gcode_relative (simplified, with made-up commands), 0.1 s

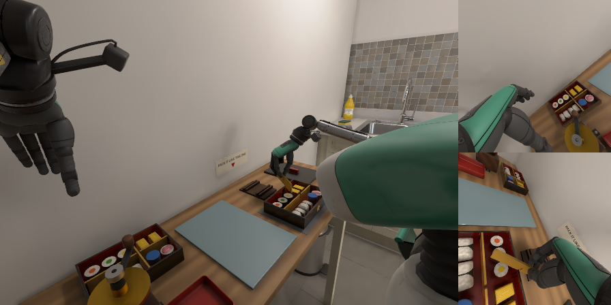R 582 -350 107, 0 0 -100, 63 78 0, 1, tips 15 39 124, 24 53 125, 6 56 125, -10 41 59, -21 40 53. L 541 301 348, 1 0 -100, -100 0 -1, 96, tips 15 12 123, 21 -106 124, 4 -106 125, -13 -107 122, -28 -104 102. Camera 130 309 488, 71 -61 -34, -66 -75 -5

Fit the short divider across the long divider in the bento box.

T1 G91 G1 X-4.8 Y-0.5 Z0.0 A-0.1 B0.2 C3.9 S0.0
